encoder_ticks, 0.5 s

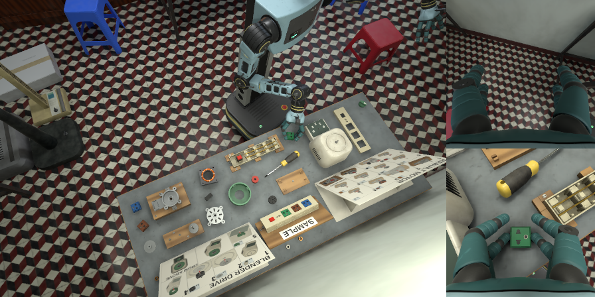R joints -10 6 -13 128 -31 -95 143, 422 -284 830, 43 -47 -77, -74 -68 0, 33, tips 19 -25 131, 19 25 131, -19 26 131, -19 -26 131. L joints 2 53 33 88 -117 77 -112, 498 593 957, 67 -1 -74, -2 -100 0, 112, tips 19 66 131, 19 -66 131, -19 -66 131, -19 66 131. Torso joints 672. Base. Camera 600 -856 2043, -27 22 -94, 65 76 -1
1938,2114,1895,3504,1693,964,3678,33,19,-25,131,19,25,131,-19,26,131,-19,-26,131,2071,2646,2423,3048,713,2927,769,112,19,66,131,19,-66,131,-19,-66,131,-19,66,131,672,0,0,2048

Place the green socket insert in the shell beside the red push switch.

1971,2156,1907,3595,1821,937,3509,33,19,-25,131,19,25,131,-19,23,131,-19,-23,131,2070,2645,2423,3048,712,2926,768,112,19,66,131,19,-66,131,-19,-66,131,-19,66,131,673,0,0,2048
